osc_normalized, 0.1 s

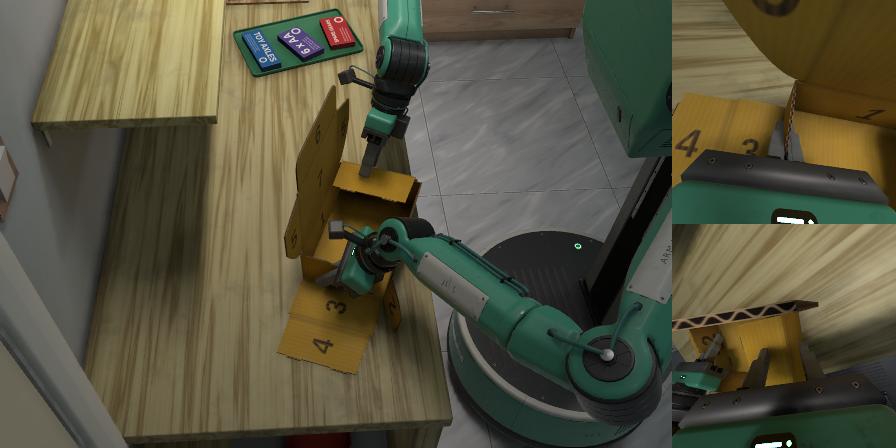R 545 1 89, 27 27 -93, -36 -86 -35, 43. L 643 203 18, 61 -23 -76, -35 -94 0, 2. Base. Camera 686 908 1048, -6 -63 -78, -100 8 0

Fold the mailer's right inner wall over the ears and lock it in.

[0.002, 0.015, -0.053, -0.106, 0.028, -0.012, 0.21, 0.000, 0.000, 0.000, 0.000, 0.000, 0.000, 0.99, 0.000, 0.000, 0.000]
